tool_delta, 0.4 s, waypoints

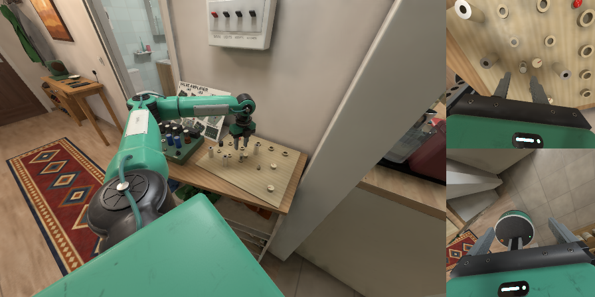R 506 319 73, 0 100 0, 62 0 -79, 110. L 85 454 561, 0 100 0, 90 0 44, 40. Base. Head 52 40. Camera 568, 0 64 76, 100 0 0

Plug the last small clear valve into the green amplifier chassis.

R499499499 L497504574499500500500 B500500500
